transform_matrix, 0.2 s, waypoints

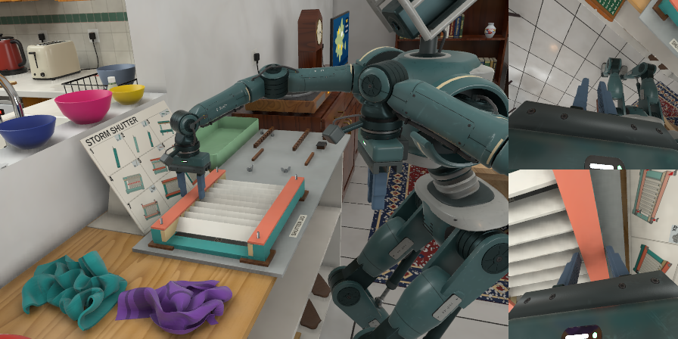R 617 -138 74, 0 0 -100, 91 -42 0, 47. L 255 330 253, 0 0 -100, -8 -100 0, 18. Base. Camera 510 1009 616, -6 -92 -39, -99 9 -5
right matrix: 0.423 0.906 0.002 0.617 0.906 -0.423 0.001 -0.138 0.002 0.002 -1.000 0.074; gripper: 0.047
left matrix: 0.997 -0.076 -0.002 0.255 -0.076 -0.997 -0.003 0.330 -0.002 0.003 -1.000 0.253; gripper: 0.018
base: 0.000 0.000 0.000

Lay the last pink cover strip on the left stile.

right matrix: 0.433 0.902 0.002 0.618 0.902 -0.433 0.001 -0.138 0.002 0.001 -1.000 0.073; gripper: 0.053
left matrix: 0.997 -0.077 -0.002 0.255 -0.077 -0.997 -0.003 0.330 -0.002 0.003 -1.000 0.253
